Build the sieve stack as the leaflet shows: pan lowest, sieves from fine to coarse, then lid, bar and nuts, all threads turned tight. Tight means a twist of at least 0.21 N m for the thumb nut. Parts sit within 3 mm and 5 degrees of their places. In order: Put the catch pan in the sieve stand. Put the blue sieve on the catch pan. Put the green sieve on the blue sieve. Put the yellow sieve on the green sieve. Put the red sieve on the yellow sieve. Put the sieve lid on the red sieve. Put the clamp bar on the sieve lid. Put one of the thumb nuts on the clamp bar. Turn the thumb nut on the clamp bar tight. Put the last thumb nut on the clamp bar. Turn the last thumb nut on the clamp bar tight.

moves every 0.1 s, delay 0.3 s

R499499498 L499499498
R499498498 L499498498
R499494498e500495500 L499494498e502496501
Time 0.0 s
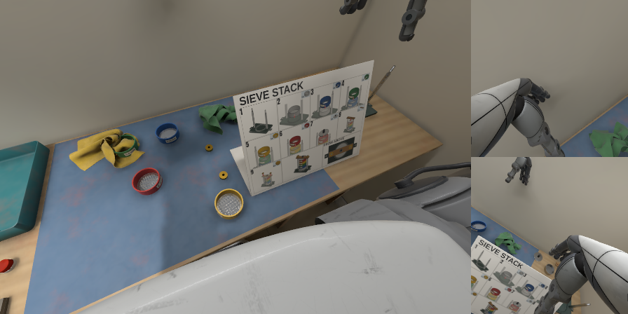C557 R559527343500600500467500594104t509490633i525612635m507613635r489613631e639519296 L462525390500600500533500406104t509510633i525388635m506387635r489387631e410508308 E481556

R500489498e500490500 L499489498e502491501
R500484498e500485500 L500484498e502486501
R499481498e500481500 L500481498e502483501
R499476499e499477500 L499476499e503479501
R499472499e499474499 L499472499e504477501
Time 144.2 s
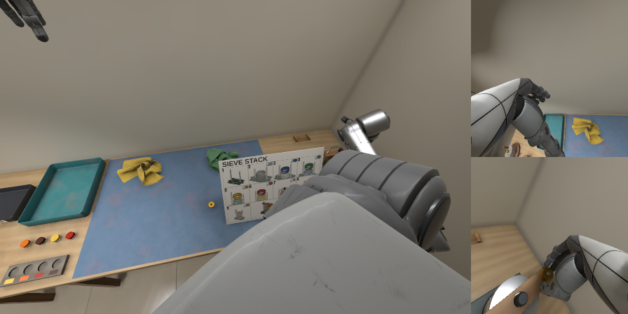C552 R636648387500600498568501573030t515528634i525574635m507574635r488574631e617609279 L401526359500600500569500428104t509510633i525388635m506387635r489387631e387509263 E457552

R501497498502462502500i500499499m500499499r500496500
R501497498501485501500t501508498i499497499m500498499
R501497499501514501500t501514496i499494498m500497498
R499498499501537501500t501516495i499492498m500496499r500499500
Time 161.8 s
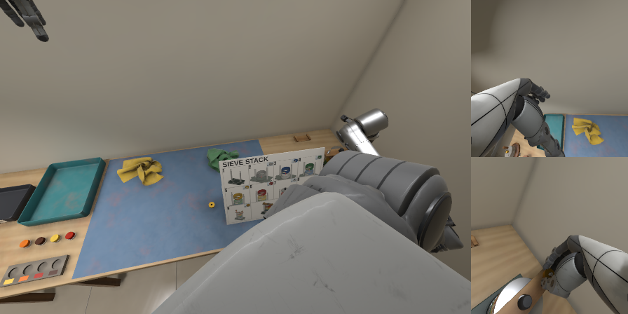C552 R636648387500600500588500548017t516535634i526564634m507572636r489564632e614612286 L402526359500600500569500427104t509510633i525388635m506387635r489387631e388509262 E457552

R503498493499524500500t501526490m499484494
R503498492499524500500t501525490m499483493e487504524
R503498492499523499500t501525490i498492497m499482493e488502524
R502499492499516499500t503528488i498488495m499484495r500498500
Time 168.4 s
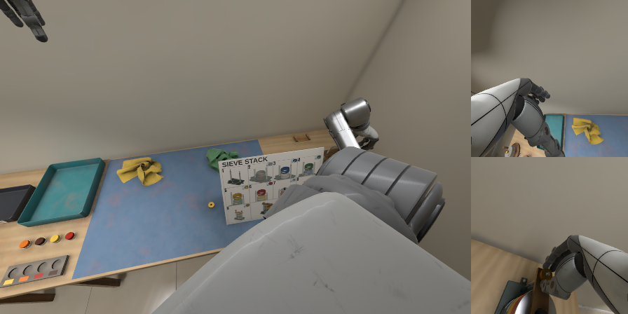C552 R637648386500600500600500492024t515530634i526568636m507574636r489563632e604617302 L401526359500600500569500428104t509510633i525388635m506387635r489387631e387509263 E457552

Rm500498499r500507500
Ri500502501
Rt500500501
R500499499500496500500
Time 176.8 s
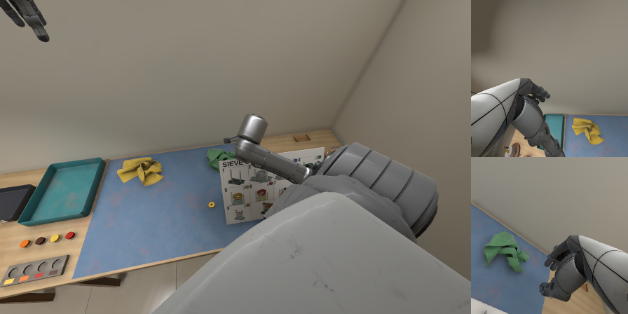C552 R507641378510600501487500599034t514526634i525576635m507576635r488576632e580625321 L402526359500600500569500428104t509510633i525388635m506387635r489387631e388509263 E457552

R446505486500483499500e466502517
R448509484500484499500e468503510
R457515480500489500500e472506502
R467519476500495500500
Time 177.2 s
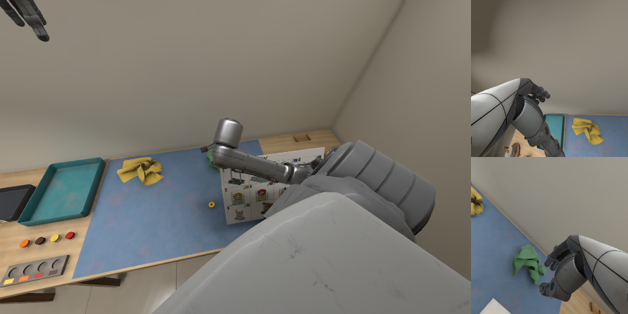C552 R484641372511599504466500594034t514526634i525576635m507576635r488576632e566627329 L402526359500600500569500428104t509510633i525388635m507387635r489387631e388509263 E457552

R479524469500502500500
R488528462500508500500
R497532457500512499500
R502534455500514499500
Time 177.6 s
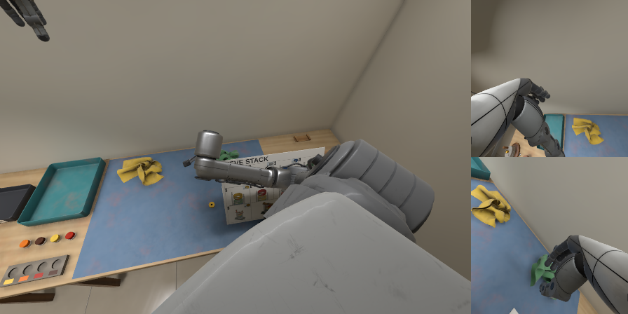C552 R470649363512599505458500591034t514526634i525576635m507576635r488576632e556631326 L402526359500600500569500427104t509510633i525388635m506387635r489387631e388509263 E457552

R505537456500511499500e501514464
R507539459500506500500e509510469
R508539467500498500500e517504478
R507538475500491500500e522500488
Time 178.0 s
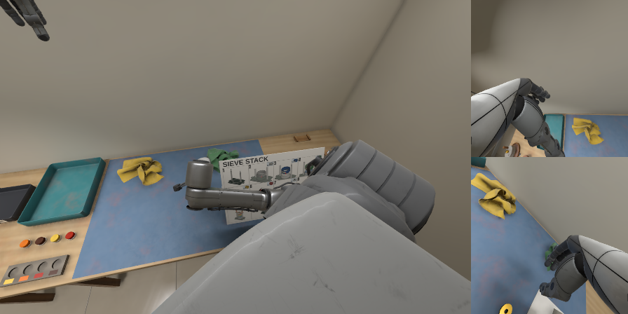C552 R470663346514599503474500597034t514526634i525576635m507576635r488576632e554638311 L402526359500600500569500427104t509510633i525388635m506387635r489387631e388509263 E457552

R505530486500488500500e521496500
R503521493500488500500e517494506
R501510498500492500500
hold
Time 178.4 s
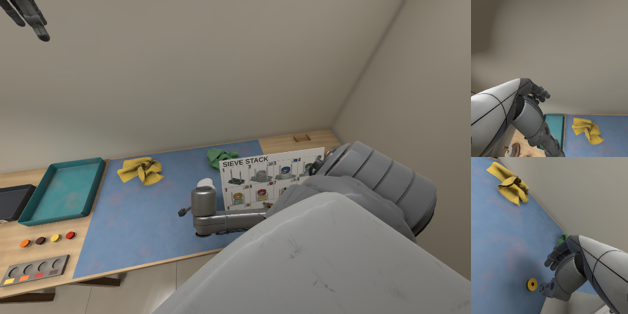C552 R473678336514599505466500594034t514526634i525576635m507576635r488576632e562639305 L402526360500600500569500428104t509510633i525388635m506387635r489387631e388509264 E457552

hold
hold
R502504498
R503510497500499500500
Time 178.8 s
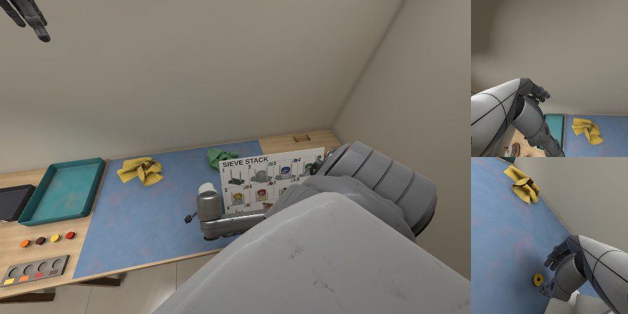C552 R473681335514599506460500591034t514526634i525576635m507576635r488576632e564638306 L402527360500600500569500428104t509510633i525388635m506387635r489387631e388509263 E457552

R503515498
R501516499t500502500i500499500m500498500r500498500
R500514499t501505500i500495500m500495500r500495500
R500510498t501505500m500495500r500494500
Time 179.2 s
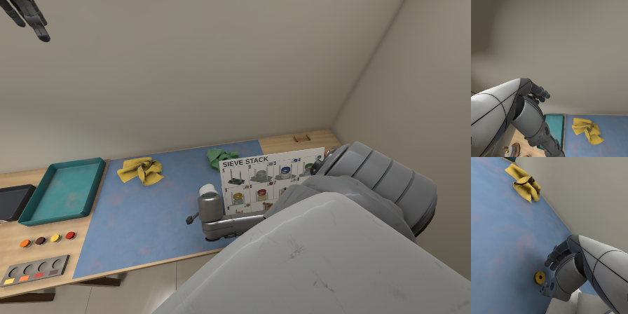C552 R474685335514599506459500591034t514526634i525576635m507576635r488576632e565638305 L402527360500600500569500427104t509510633i525388635m506387635r489387631e388509263 E457552

Rt501505500i500495500m500495500r500494500
Rt500499500i500495500m500495500r500494500
R500499499i501500500m500495500r500494500
Ri500501500m500494500r500494500
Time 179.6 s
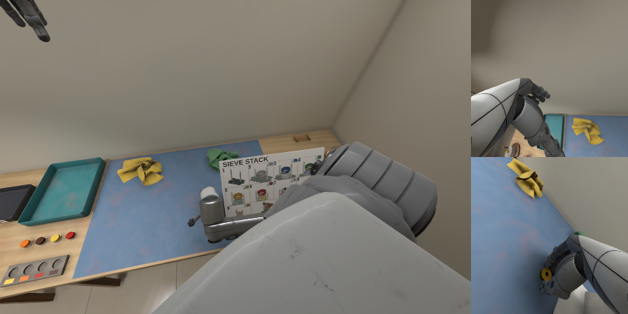C552 R474689335514599506459500591025t515530634i525571635m507571635r488571632e566638305 L402527360500600500569500428104t509510633i525388635m506387635r489387631e388509263 E457552

Rt500502500i500498500m500499500
Rt501510498i499494499m500499499
Rt501513497i499493498
Rt501512497i499494498m500497498
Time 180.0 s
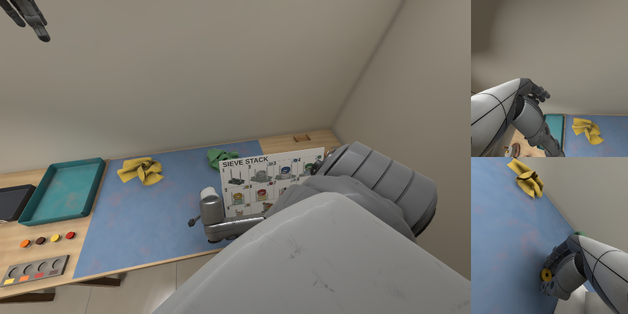C552 R474689335514599506459500591024t515528634i525571636m507566636r488563632e565638305 L402527360500600500569500427104t509510633i525388635m506387635r489387631e388509263 E457552

Rt501514497i499492498m499495498
R500494499500501500500t501514496i499491497
R500486500500503500500t501515496i499490497m500495498
R498476503500507500500t501514496e489503502
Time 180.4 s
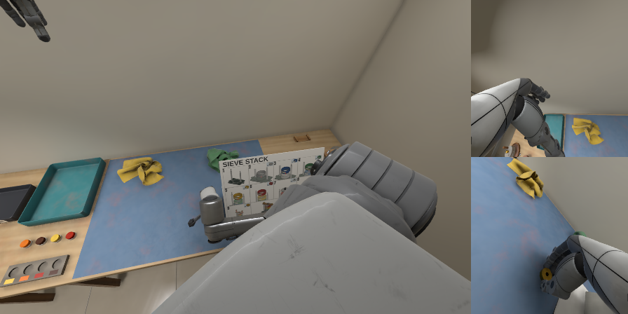C552 R474690335514599506459500591021t515531634i525569636m507567635r488562632e566638305 L402527360500600500569500427104t509510633i525388635m506387635r489387631e388509263 E457552

R495468507500510500500t501514496m500495498e482504504
R491459515500508500500t501515496i498490497m500494498e476502510
R488454523t501517495i498488497e475499519
R488452530500499500500t501519494i498487496m500493497e477494529
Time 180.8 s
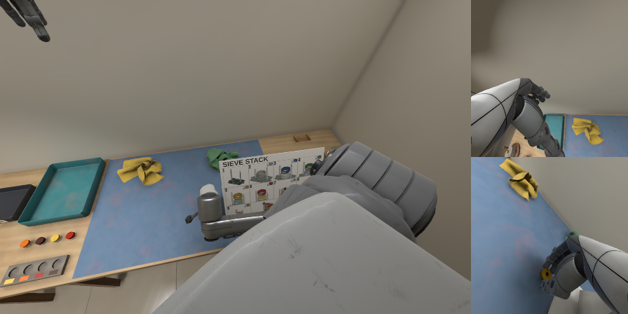C552 R473681336514599504467500594020t515531634i525568635m507567635r488562632e562639305 L402526360500600500569500428104t509510633i525388635m506387635r489387631e388509263 E457552

R489454534500495499500t501521494e482490534
R493456537501491499500t500514496i499490497m500495498e489485538
R498459539501489500500t500514496e497482539
R506462540500489500500t501516495i499489496e508480537
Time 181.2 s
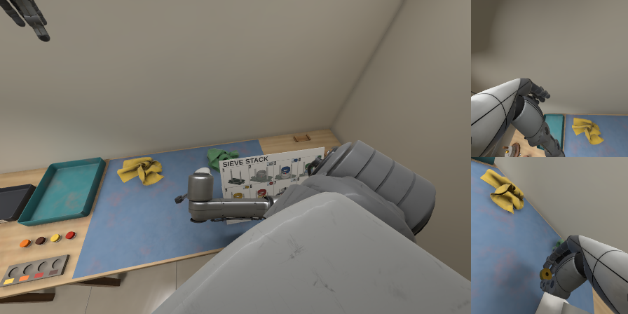C552 R468663348514599504467501594019t515532634i525568636m507567635r488562632e554637314 L402526360500600500569500427104t509510633i525388635m506387635r489387631e388509263 E457552

R514466539500489500500t501519494i498488496m499494498e517478532
R525473535500491500500t501521494i498487496m499493498e528478524
R535478532501494500500t501521494e537479516
R545484526501499500500t501520494m500493497e543482507
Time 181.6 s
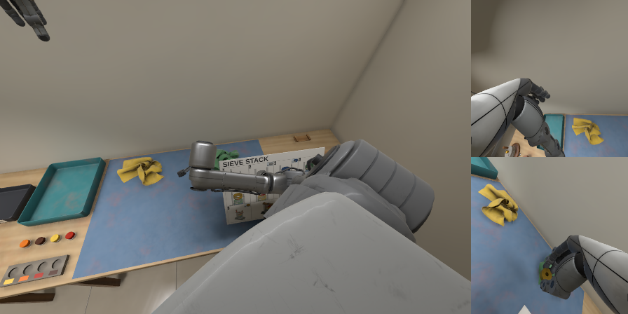C552 R470648364514599506453501588019t515531634i526568635m507567635r488562632e557629329 L402526359500600500569500427104t509510633i525388635m506387635r489387631e388509263 E457552

R551488521501502501500t501520494
R554492516500505500500t501520494
R555493514500507500500t501520493
R555494511500509500500t501520493
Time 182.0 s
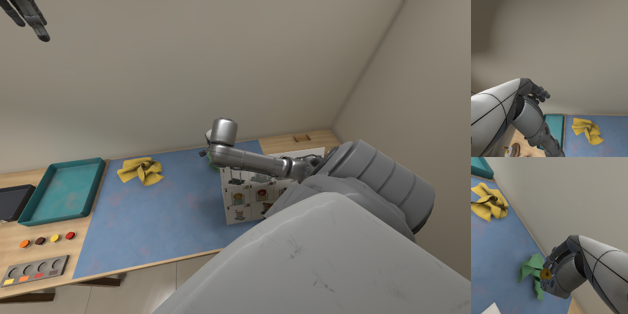C552 R487641376513599507449500586019t516532634i526568636m506567636r488562632e574621332 L402526359500600500569500427104t509510633i525388635m506387635r489387631e388509263 E457552

R556494508501511499500t501520493
R557493506501512499500t501520494
R557493505500513499500t501520494
R557493504500513499500t501520494e533485478
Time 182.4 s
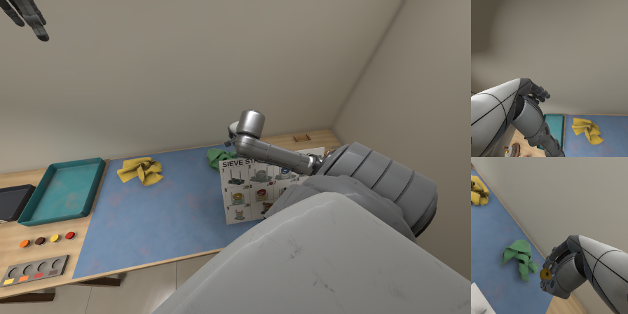C552 R506639381513599505458501591019t516532634i526568636m506567635r488562632e588617327 L402526359500600500569500427104t509510633i525388635m506387635r489387631e388509263 E457552

R557492503500513499500t501520494
R557492502500513499500t501520494
R557491501501514499500t501520493
R557490500501514499500t500520493
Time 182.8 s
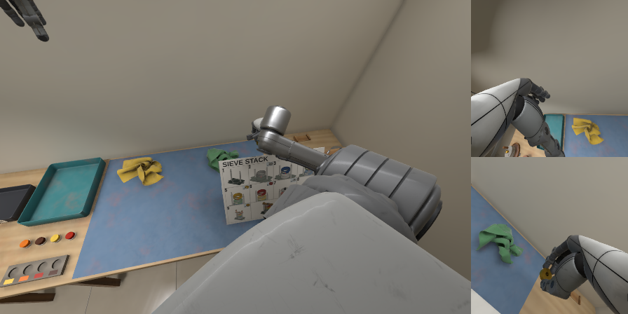C552 R530636384514599503474501597019t515532634i526568636m506566635r488562632e602612317 L402526359500600500569500427104t509510633i525388635m506387635r489387631e388509263 E457552

R557489499500513499500t500520494
R557489498500513499500t500520494
R557490497500513499500t500520494
R557490496500512499500t500520494i497487495
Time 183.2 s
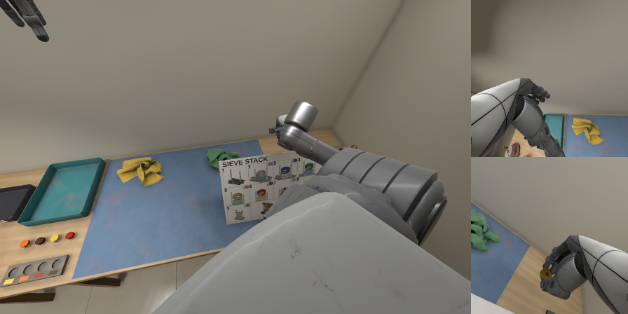C552 R556632385514599500495501600019t516532634i526568636m506566635r488562632e615605303 L402526359500600500569500427104t509510633i525388635m506387635r489387631e388509263 E457552

R557490496501512499500t500520494e514487475
R557493495501512499500t500520494
R556497494500512499500t500521494
R550505493500513499500t500521494
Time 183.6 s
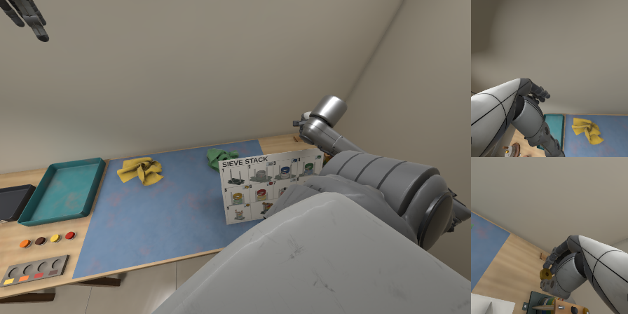C552 R579628384514599498512501599019t515531634i525568635m506566635r488562632e622601291 L402526359500600500569500427104t509510633i525388635m506387635r489387631e387509263 E457552

R542512494500514499500t500521494m500494498
R531522496500514499500t500521494
R521528497500514499500t500521494
R510527497501512499500t500520493
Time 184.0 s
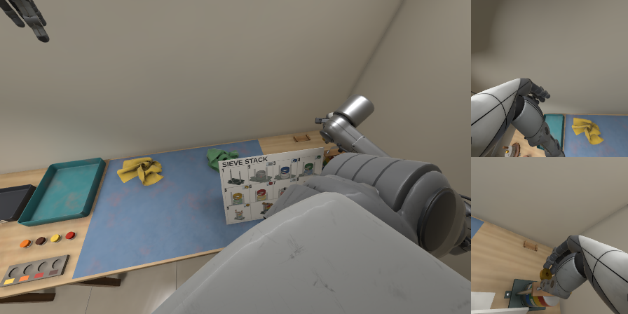C552 R600630382513599495530501596019t515531634i525568635m506566635r488562632e623600282 L401526360500600500569500427104t509510633i525388635m506387635r489387631e387509263 E457552

R503520498501509499500t500520493
R500511498t499517495i499489497
Rt499514496i499490497m500495498
Rt499514496
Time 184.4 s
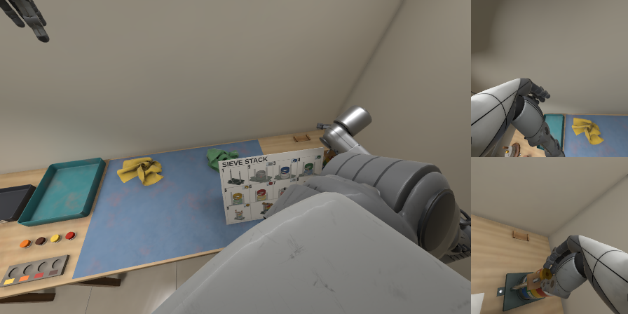C552 R606640381513599493544500590019t515532634i525568635m506567636r488562632e620605280 L401527360500600500569500427104t509510633i525388635m506387635r489387631e387509263 E457552

Rt498514496
Rt498514496
Rt498514496e486518502
Rt498514496e469536503
Rt498515496e457544505
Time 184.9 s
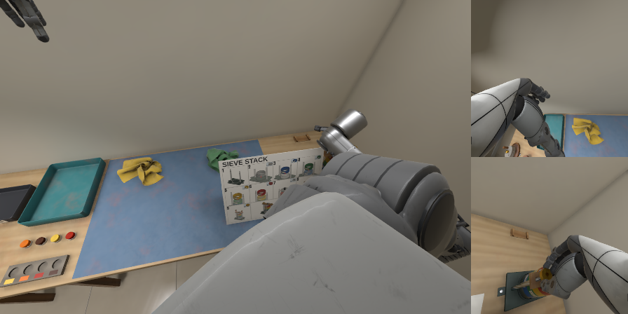C552 R606642382513599493546500589020t515531634i525568636m506567636r488562632e619607280 L402527360500600500569500428104t509510633i525388635m506387635r489387631e387509263 E457552

Rt499517495i498488496m500494497e454542509
Rt499519494i498487496e452539512
Rt499520494e451534515
Rt499520494e464522512
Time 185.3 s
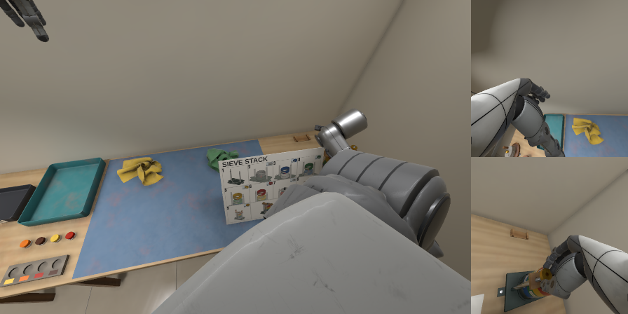C552 R606641382513599493546500589020t515531634i525568635m506566635r488562632e604622281 L401526360500600500569500428104t509510633i525388635m506387635r489387631e387509263 E457552

Rt499520494m500494498
R500499498t498517495i499489496m500495498
Rt498514496i499490497
Rt498514496
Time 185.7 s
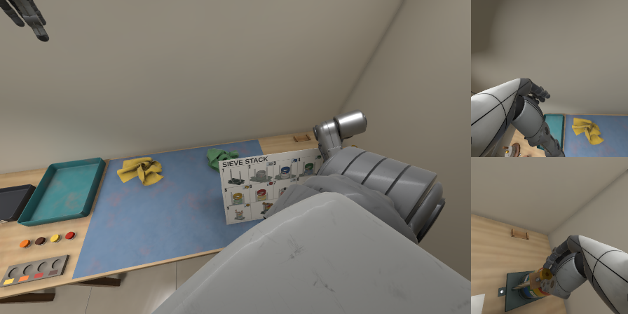C552 R606641381513599493546500589019t515531634i525568636m507566635r488562632e590632284 L402526359500600500569500427104t509510633i525388635m506387635r489387631e388509263 E457552

R500499499t498514496i498491497m500496498
R500502497t498513496
R500505496t498512497m500496499
R500507495t497512497i499492498
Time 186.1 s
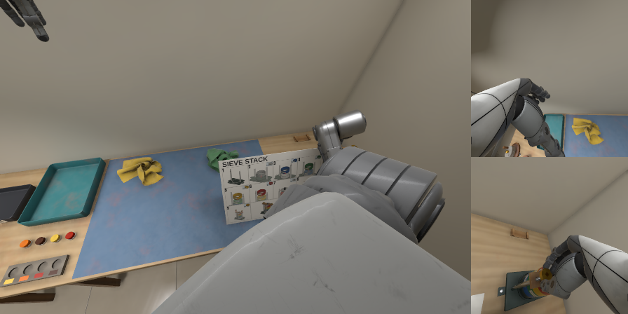C552 R606642381513599493546500589020t515531634i525568635m507566635r488562632e590632284 L402526359500600500569500428104t509510633i525388635m506387635r489387631e387509263 E457552

R500508497t497512497
R500508498t497512497
R500507498t498509498i499494498m500497499
R500504498t499503499i500498499m500499499
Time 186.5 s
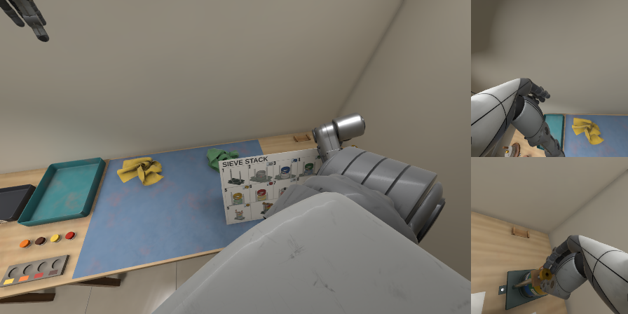C552 R606644380513599493546500589020t515531634i525568636m507567635r488562632e590632283 L402526359500600500569500427104t509510633i525388635m506387635r489387631e388509263 E457552

Rt500499500i500501500m500501500
Rr500501500
Rt500499500m500501500r500502500
Rt500499500i500501500m500501500r500502500
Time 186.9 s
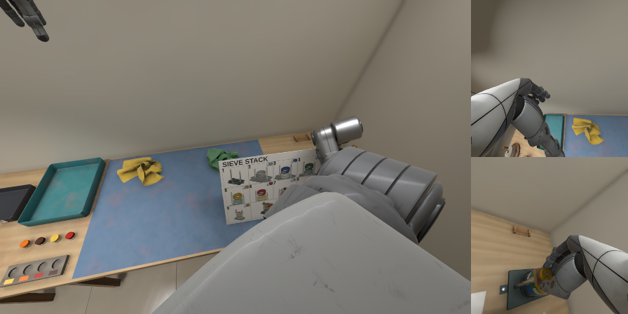C552 R606647380513599493546500589022t515530634i526569636m507568635r488562632e589633281 L402526359500600500569500427104t509510633i525388635m506387635r489387631e388509263 E457552

R500499499t500497500i500503500m500503500r500504500
Rt499496500i499504500m500504500r500504500
Rt500498500r500504500
Rm500503500r500505500
Rt500501500r500507500
hold
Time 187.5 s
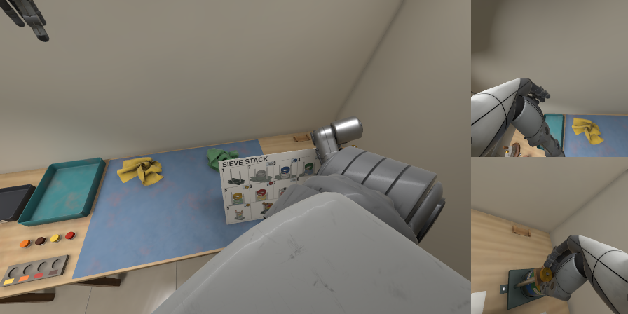C552 R606647380513599493546500589031t515526634i525574636m507572636r488568632e589633281 L402526360500600500569500427104t509510633i525388635m506387635r489387631e388509263 E457552

R500499499500499501500t500501500
R500500498501495504500
R501500497503491507500
R501501497504488509500
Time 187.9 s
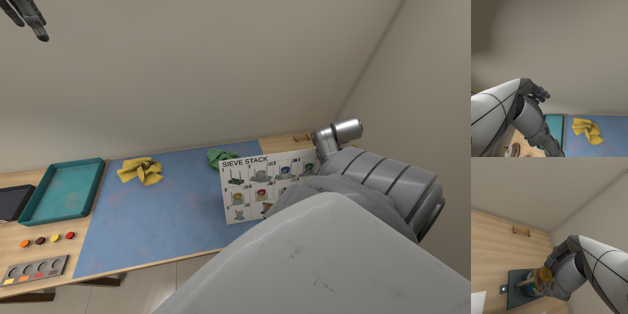C552 R606647381513599493545500589031t515527634i525574636m507574636r488574632e589633281 L402526360500600500569500428104t509510633i525388635m506387635r489387631e388509263 E457552

R501500497504485510500
R501500498502472507500
R500499498501458503500
R501498498501451501500
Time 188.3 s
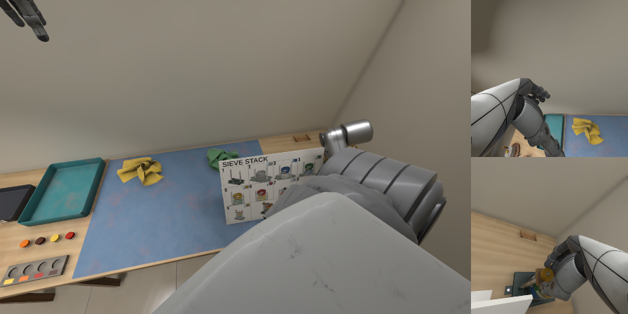C552 R606648381502600498530501595031t515527634i524574636m507574636r488574632e593631276 L402526359500600500569500427104t509510633i525388635m506387635r489387631e388509263 E457552

R501498498501449501500e547457502
R501498498501449502500
R500498499500449502500t500502500i500496499m500497499r500498500e533461525
R500498499500449501500t501505500i500493499m500494499r500494500
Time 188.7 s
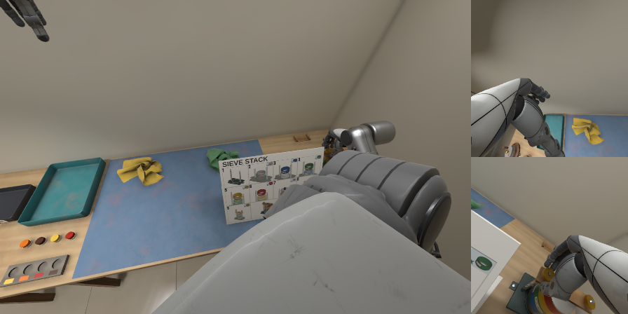C552 R605648380501600499476501597031t515527634i524574636m507574636r488574632e606620272 L402526360500600500569500427104t509510633i525388635m506387635r489387631e387509263 E457552

R500498500500449501500m500495500
R500498499500454501500t500501500i500497500m500496500r500496500
R500497499500465501500t500504499i500499500m500501500r500497500
R500498498500494501500t501512497i500496499m500500499
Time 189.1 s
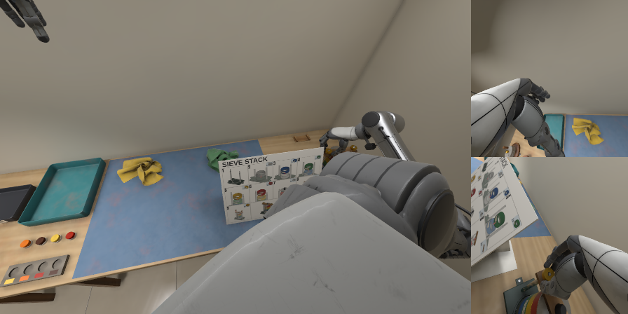C552 R605648380501600500413501550023t515530634i525569635m507570635r488570632e622601284 L401527360500600500569500427104t509510633i525388635m506387635r489387631e387510263 E457552

R500498498499523500500t502518495i499493498m500498499e495513483
R500499497500545500500t501517495i499493497
R499499497500554500500t501517495i499491497m499495498r500498500
R499498498501558500500t501516495e475535463
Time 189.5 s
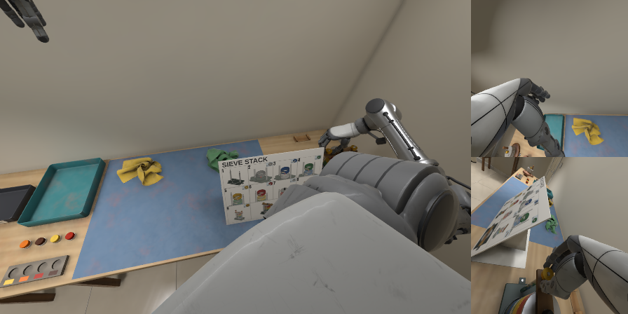C552 R605648380500600500407500537021t515531634i525569635m507570635r488567632e623599287 L401527359500600500569500427104t509510633i525388635m506387635r489387631e387509262 E457552

R499498499501559500500t501514496m500494498
R499498500501560499500t501514496i498490497e453549486
R499498500501559499500t501514496
R499498499501560499500t501515496
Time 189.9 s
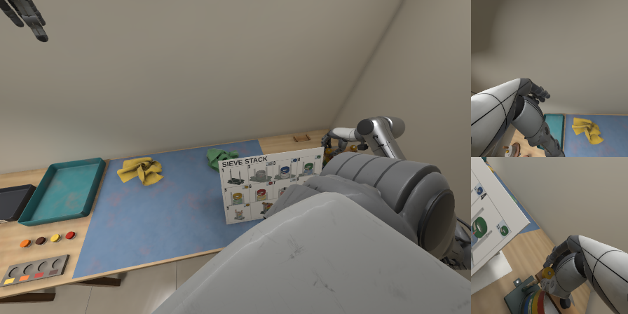C552 R605648380499600499461501592020t516533633i525569635m506570635r488565632e614612273 L401526360500600500569500428104t509510633i525388635m506387635r489387631e387509263 E457552

R500498499500558499500t501511497i499493498m500496499
R500498499500553499500t500504499i500497499m500499499
R500498499500541498500t500499500i500500499m500500499
R500498498500510498500i500501500m500501500r500501500
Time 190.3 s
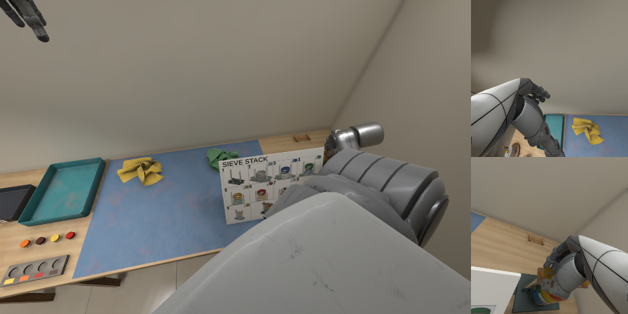C552 R606648380499600500541501591020t516533634i525569635m507570635r488565632e592631276 L402527360500600500569500428104t509510633i525388635m506387635r489387631e388509263 E457552

R500498498499479499500m500501500r500502500
R501499498499456499500t500499499i500501500m500501500r500502500
R501499498500445500500t500498500i500502500m500503500r500503500
R501498498501441501500t500498500i500502500m500502500e559457479
